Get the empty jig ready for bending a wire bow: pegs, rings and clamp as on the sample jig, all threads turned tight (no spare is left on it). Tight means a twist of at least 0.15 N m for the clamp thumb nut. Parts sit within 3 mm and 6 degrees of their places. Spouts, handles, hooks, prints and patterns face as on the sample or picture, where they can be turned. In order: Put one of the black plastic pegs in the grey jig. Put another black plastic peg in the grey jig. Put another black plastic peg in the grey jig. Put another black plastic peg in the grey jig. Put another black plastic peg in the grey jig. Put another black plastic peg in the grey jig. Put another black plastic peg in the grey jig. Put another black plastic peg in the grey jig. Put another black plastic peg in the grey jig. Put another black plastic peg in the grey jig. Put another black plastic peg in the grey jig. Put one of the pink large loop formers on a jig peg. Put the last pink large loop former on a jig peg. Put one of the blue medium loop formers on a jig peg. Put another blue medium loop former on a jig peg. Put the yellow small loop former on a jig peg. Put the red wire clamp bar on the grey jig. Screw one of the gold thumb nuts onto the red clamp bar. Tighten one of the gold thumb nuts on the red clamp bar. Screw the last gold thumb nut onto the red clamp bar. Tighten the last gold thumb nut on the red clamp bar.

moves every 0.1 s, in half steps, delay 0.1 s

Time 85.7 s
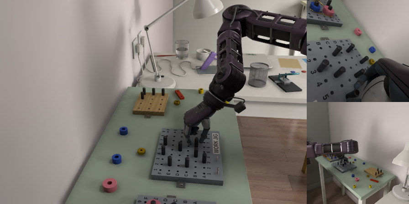C528 R528626425500600500403500476010t513523604i513556606m506536562r492534555l482533548e567557492

R500464500t500499500i500501500l501500502
R493454511
R483456528
R469468560e542470531
R456484584
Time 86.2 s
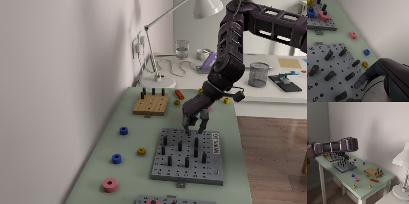C528 R526617429500600500403500476011t513523604i513556606m506537562r492534555l482533550e573550496

R450494599
R446498603
R446500601
R446500601
R448498599
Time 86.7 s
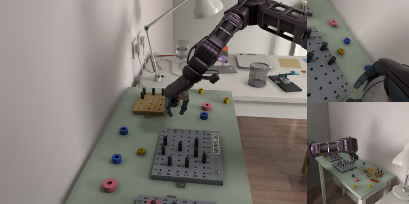C528 R513616454500600500403500476011t513522604i513556606m506537562r492534555l482533550e583549503

R448498601e513516510
R448498601
R448500601
R446498601
R446500601
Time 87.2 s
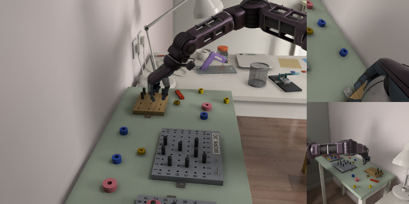C528 R499616480500600499403500476011t513522604i513556606m506537562r492534555l482533550e583554504

R448500599
R449504595
R463518573
R477536545
R490542519
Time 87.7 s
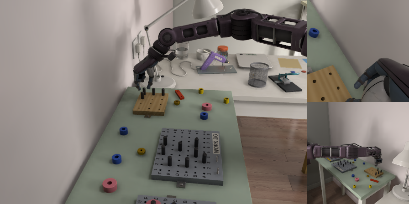C528 R488619502500600499403500476011t513522604i513556606m506537562r492534555l482533550e573564498

R499540506
R502524500
hold
hold
hold
